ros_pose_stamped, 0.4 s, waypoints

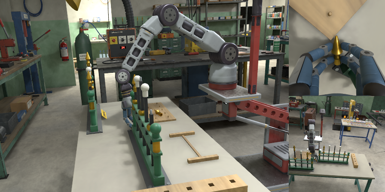R 842 154 19, -18 19 -97, -69 68 26, 14, tips 19 -15 146, 18 16 146, -18 15 146, -18 -13 146. Base. Camera 1035 1384 505, -19 -95 -26, -98 21 -5
pose: {position: {x: 0.8420, y: 0.1542, z: 0.0194}, orientation: {x: 0.382, y: -0.915, z: -0.122, w: 0.048}}
gripper: {position: 0.0144}
thumb: {thumb_x: 0.0185, thumb_y: -0.0148, thumb_z: 0.1461}
index: {index_x: 0.0184, index_y: 0.0156, index_z: 0.1462}
middle: {middle_x: -0.0184, middle_y: 0.0148, middle_z: 0.1457}
ring: {ring_x: -0.0184, ring_y: -0.0133, ring_z: 0.1459}
base: {forward: 0.0000, left: 0.0000, turn_left: 0.000}

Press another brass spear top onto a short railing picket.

pose: {position: {x: 0.8449, y: 0.1496, z: 0.0485}, orientation: {x: 0.381, y: -0.915, z: -0.122, w: 0.048}}
gripper: {position: 0.0002}
thumb: {thumb_x: 0.0184, thumb_y: -0.0016, thumb_z: 0.1402}
index: {index_x: 0.0184, index_y: -0.0047, index_z: 0.1373}
middle: {middle_x: -0.0184, middle_y: -0.0032, middle_z: 0.1377}
ring: {ring_x: -0.0184, ring_y: 0.0051, ring_z: 0.1374}
base: {forward: -0.0001, left: 0.0001, turn_left: 0.000}
